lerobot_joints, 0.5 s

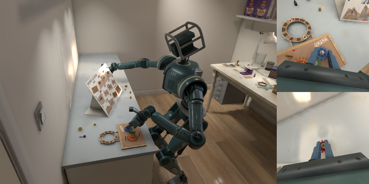R joints 48 66 -48 72 -122 46 23, 604 -559 43, 67 -19 -71, -26 -97 1, 13. L joints 24 56 -31 127 -124 64 12, 450 185 48, 51 -42 -75, -61 -79 2, 32. Torso joints 318. Base. Camera 619 1128 836, -20 -85 -49, -97 22 2
{"right_j1.pos": 48.3, "right_j2.pos": 65.9, "right_j3.pos": -48.3, "right_j4.pos": 72.5, "right_j5.pos": -122.0, "right_j6.pos": 45.6, "right_j7.pos": 22.5, "right_grip.pos": 12, "left_j1.pos": 23.9, "left_j2.pos": 56.2, "left_j3.pos": -31.5, "left_j4.pos": 126.6, "left_j5.pos": -124.1, "left_j6.pos": 64.4, "left_j7.pos": 12.3, "left_grip.pos": 29, "t1.pos": 318.3, "forward.pos": 0.0, "left.pos": 0.0, "turn_left.pos": 0.0}

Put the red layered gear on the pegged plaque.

{"right_j1.pos": 39.3, "right_j2.pos": 86.1, "right_j3.pos": -47.0, "right_j4.pos": 93.9, "right_j5.pos": -116.3, "right_j6.pos": 42.6, "right_j7.pos": 33.1, "right_grip.pos": 0, "left_j1.pos": 21.5, "left_j2.pos": 67.0, "left_j3.pos": -22.0, "left_j4.pos": 128.3, "left_j5.pos": -117.3, "left_j6.pos": 63.8, "left_j7.pos": 17.6, "left_grip.pos": 29, "t1.pos": 318.3, "forward.pos": 0.0, "left.pos": 0.0, "turn_left.pos": 0.0}
